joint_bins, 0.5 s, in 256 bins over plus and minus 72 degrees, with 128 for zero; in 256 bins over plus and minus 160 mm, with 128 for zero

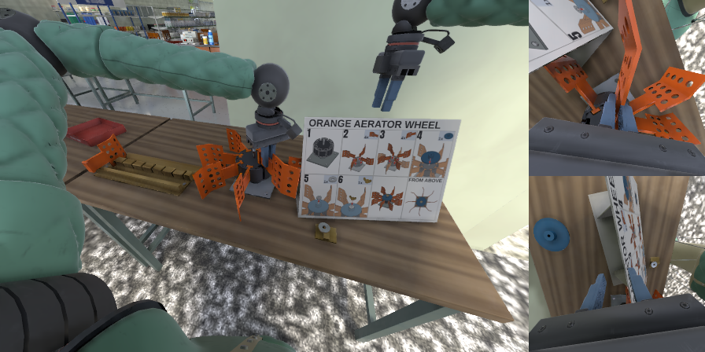R joints 125 38 -109 102 -57 94 -45, 709 -147 298, -14 -4 -99, -96 -25 15, 40. L joints 119 47 -107 132 106 -81 -54, 552 134 156, 1 1 -100, -71 70 0, 7. Torso joints 509. Base. Camera 142 24 476, 72 21 -66, 28 -96 0

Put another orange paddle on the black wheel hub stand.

128 128 128 128 128 128 128 92 128 128 127 128 127 128 128 0 127 128 128 128
